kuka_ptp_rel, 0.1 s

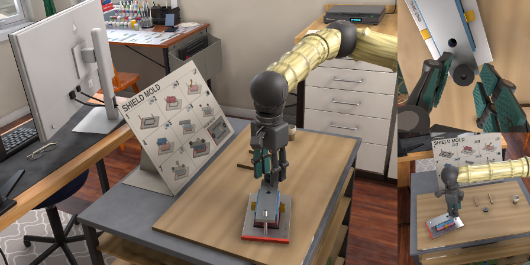R joints 101 2 91 96 -79 -90 -161, 586 273 106, 0 0 -100, 97 -26 0, 42. Torso joints 431. Camera 176 1083 698, 55 -70 -46, -81 -58 -9

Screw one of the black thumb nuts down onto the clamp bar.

PTP_REL {A1 -0.01, A2 -0.01, A3 0.07, A4 0.01, A5 -0.02, A6 -0.08, A7 0.03}
